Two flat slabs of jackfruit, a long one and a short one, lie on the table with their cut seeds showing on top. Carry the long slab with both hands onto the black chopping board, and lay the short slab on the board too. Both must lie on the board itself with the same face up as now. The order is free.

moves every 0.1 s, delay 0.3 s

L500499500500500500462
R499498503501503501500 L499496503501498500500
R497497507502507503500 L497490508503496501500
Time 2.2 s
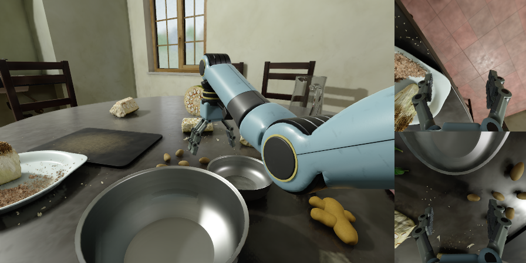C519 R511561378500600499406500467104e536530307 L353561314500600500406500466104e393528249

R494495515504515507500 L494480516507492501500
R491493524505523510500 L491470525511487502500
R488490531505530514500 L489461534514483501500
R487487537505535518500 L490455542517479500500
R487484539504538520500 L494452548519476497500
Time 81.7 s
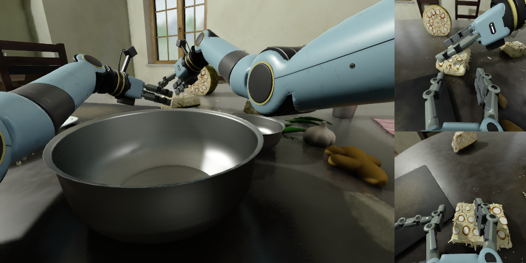C519 R474518426438558553571513569063e534504322 L472522404556534575580500440066e446514282

hold
hold
hold
hold
hold
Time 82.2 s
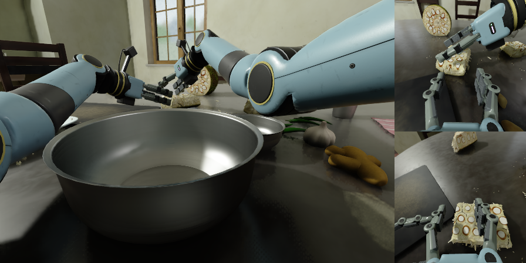C519 R474518426438558553571513569063e534504322 L472522404556534575580500440066e446514282

hold
hold
hold
hold
hold
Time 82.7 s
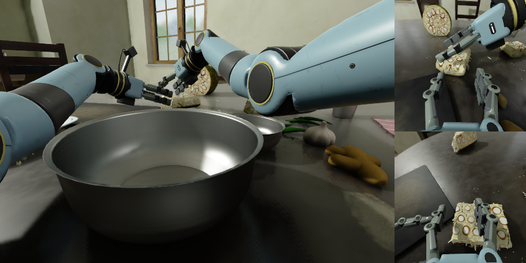C519 R474518426438558553571513569063e534504322 L472522404556534575580500440066e446514282

hold
hold
hold
hold
hold
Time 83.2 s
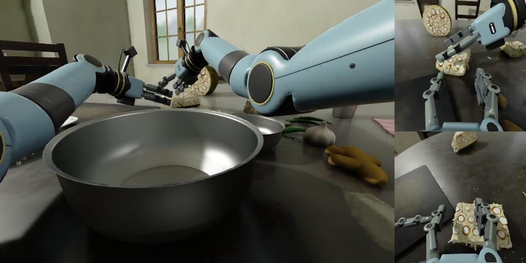C519 R474518426438558553571513569063e534504322 L472522404556534575580500440066e446514282

hold
hold
hold
hold
hold
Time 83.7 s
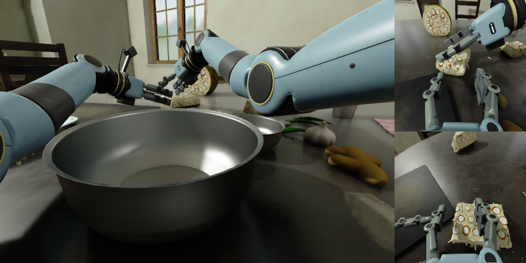C519 R474518426438558553571513569063e534504322 L472522404556534575580500440066e446514282

hold
hold
hold
hold
hold
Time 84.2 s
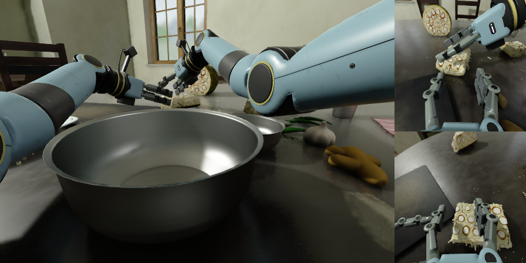C519 R474518426438558553571513569063e534504322 L472522404556534575580500440066e446514282

hold
hold
hold
hold
hold
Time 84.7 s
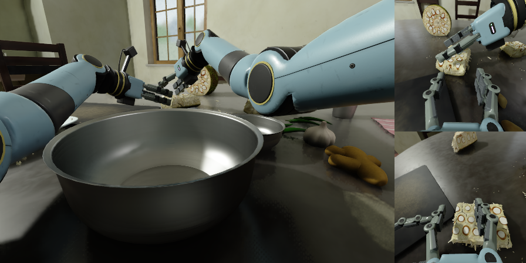C519 R474518426438558553571513569063e534504322 L472522404556534575580500440066e446514282

hold
hold
hold
hold
hold
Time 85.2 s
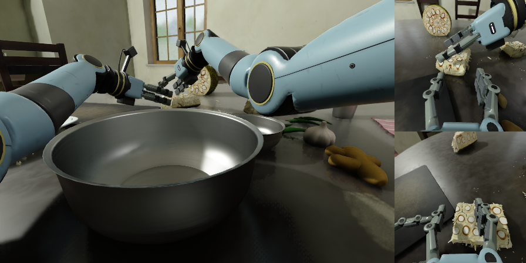C519 R474518426438558553571513569063e534504322 L472522404556534575580500440066e446514282

hold
hold
hold
hold
hold
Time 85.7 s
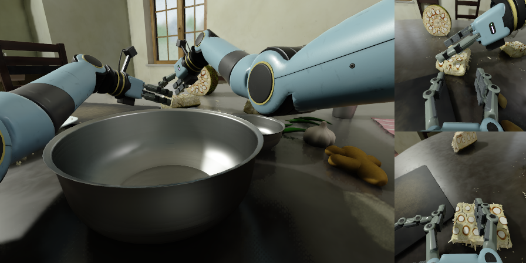C519 R474518426438558553571513569063e534504322 L472522404556534575580500440066e446514282

hold
hold
hold
hold
hold
